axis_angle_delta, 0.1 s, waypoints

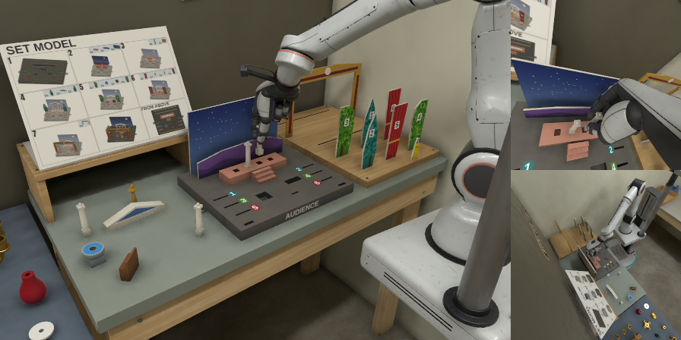R 603 189 941, 5 16 -99, 92 -40 -2, 2, tips 21 53 176, 34 76 178, 8 77 177, -14 60 79, -31 60 72. Base. Camera -344 761 1436, 76 -44 -48, -50 -86 1

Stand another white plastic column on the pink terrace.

position: 0.0 0.0 -2.0; rotation: -0.22 -0.97 -0.14 0.6; gripper: 0.0; thumb: 0.0 0.7 -0.2; index: -0.1 -0.4 -0.2; middle: 0.0 -0.4 -0.2; ring: 0.0 0.0 0.0; little: 0.1 0.0 0.0
base: 0.0 0.0 0.0
